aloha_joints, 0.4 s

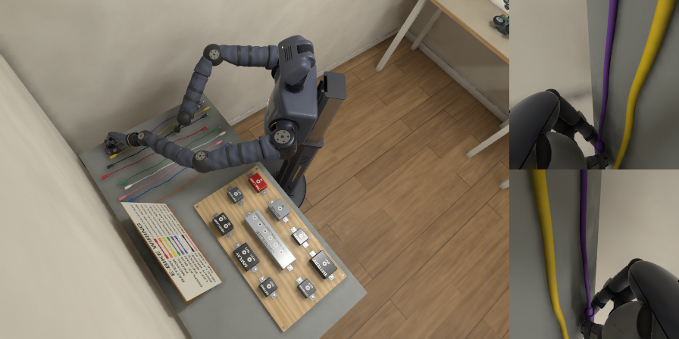R joints 94 -5 -131 73 95 -115 100, 458 -134 11, -61 -56 -56, 66 -75 2, 0, tips 14 39 123, 16 60 125, 7 44 65, -9 40 59, -21 39 54. L joints 75 17 -94 45 21 -27 8, 834 195 11, 64 53 -56, -65 76 -2, 0, tips 14 -37 124, 16 -58 126, 7 -45 63, -10 -43 56, -20 -38 53. Torso joints 643. Base. Camera 282 922 1448, -8 -44 -89, -99 -6 12
[1.306, 0.300, -1.643, 0.786, 0.358, -0.466, 0.139, 0.00, 0.014, -0.037, 0.124, 0.016, -0.058, 0.126, 0.007, -0.045, 0.063, -0.010, -0.043, 0.056, -0.020, -0.038, 0.053, 1.642, -0.088, -2.285, 1.271, 1.654, -2.011, 1.750, 0.00, 0.014, 0.039, 0.123, 0.016, 0.060, 0.125, 0.007, 0.044, 0.065, -0.009, 0.040, 0.059, -0.021, 0.039, 0.054, 0.643, 0.000, 0.000, 0.000]

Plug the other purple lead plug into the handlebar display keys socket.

[1.400, 0.390, -1.607, 0.983, 0.537, -0.621, 0.088, 0.00, 0.018, -0.063, 0.112, 0.021, -0.032, 0.114, 0.007, -0.045, 0.063, -0.011, -0.043, 0.056, -0.020, -0.038, 0.054, 1.783, -0.022, -2.192, 1.402, 1.672, -1.991, 1.742, 0.00, 0.018, 0.063, 0.113, 0.020, 0.037, 0.115, 0.007, 0.044, 0.065, -0.010, 0.040, 0.059, -0.020, 0.039, 0.054, 0.642, 0.000, 0.000, 0.000]
